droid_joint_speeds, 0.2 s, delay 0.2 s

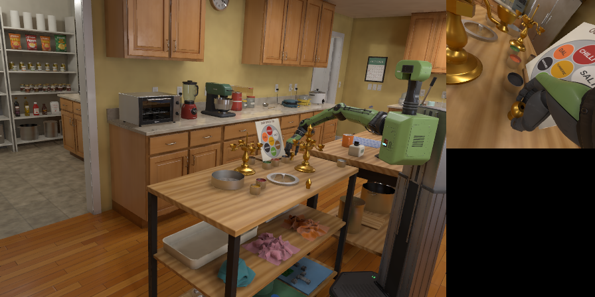R joints -53 99 48 54 87, 363 -661 44, -1 5 -100, 96 28 0, 38, tips 15 20 125, 24 73 125, 7 73 125, -10 40 66. Torso joints 681. Base. Camera 1132 1422 640, -13 -96 -26, -99 12 5

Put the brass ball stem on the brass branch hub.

[0.00, 0.00, 0.00, 0.00, 0.00, 0.82, 0.000, -0.008, -0.002, 0.000, -0.008, 0.000, 0.000, -0.008, 0.000, 0.000, 0.000, 0.000, 0.000, 0.000, 0.000, 0.00]
